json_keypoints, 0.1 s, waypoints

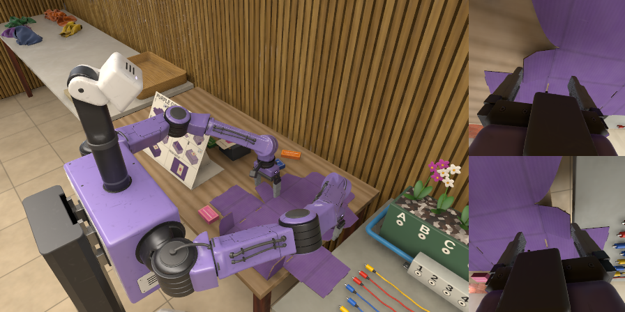R 634 -204 63, -1 7 -100, 10 -99 -7, 94. L 607 71 63, 1 -7 -100, 10 -99 7, 94. Base. Camera -69 -674 1043, 44 64 -63, 80 -59 -3
{"right": {"points": [635.4, -213.0, 182.8, 628.7, -147.8, 67.2, 639.5, -261.0, 59.0]}, "left": {"points": [605.8, 79.7, 182.5, 612.4, 14.5, 66.9, 600.8, 127.7, 58.7]}, "base": [0.0, 0.0, 0.000]}

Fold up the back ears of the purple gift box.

{"right": {"points": [639.7, -256.3, 179.6, 631.1, -174.0, 75.7, 641.7, -284.5, 49.8]}, "left": {"points": [601.2, 122.9, 178.1, 609.6, 42.4, 72.8, 598.3, 153.3, 48.8]}}
